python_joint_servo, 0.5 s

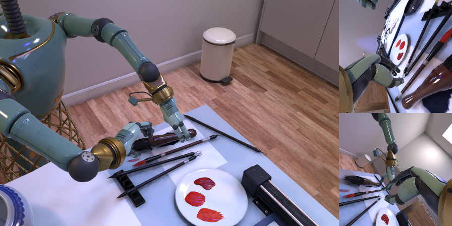R joints 128 41 12 59 37 -74 -114, 481 -228 149, 27 47 -84, 22 82 53, 38, tips 13 14 104, 18 64 106, 3 64 105. L joints 111 -21 30 41 -35 -24 -10, 555 -95 63, 33 11 -94, -61 78 -12, 15, tips 13 -26 105, 18 -53 105, 3 -54 105. Torso joints 539. Camera 651 -715 693, -16 74 -66, 98 21 1
right.servo_j([2.243, 0.717, 0.204, 1.037, 0.640, -1.295, -1.992])
right.gripper.move(0.038)
right.move_thumb(0.013, 0.014, 0.104)
right.move_index(0.018, 0.064, 0.106)
right.move_middle(0.003, 0.064, 0.105)
left.servo_j([1.930, -0.375, 0.525, 0.710, -0.608, -0.421, -0.174])
left.gripper.move(0.015)
left.move_thumb(0.013, -0.026, 0.105)
left.move_index(0.018, -0.053, 0.105)
left.move_middle(0.003, -0.054, 0.105)
torso.move(0.539)

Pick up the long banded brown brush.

right.servo_j([2.242, 0.716, 0.204, 1.036, 0.640, -1.295, -1.991])
right.move_thumb(0.012, 0.014, 0.105)
right.move_middle(0.003, 0.065, 0.105)
left.servo_j([1.866, -0.389, 0.468, 0.720, -0.623, -0.345, -0.142])
left.move_thumb(0.013, -0.025, 0.104)
left.move_index(0.018, -0.053, 0.106)
left.move_middle(0.003, -0.053, 0.105)
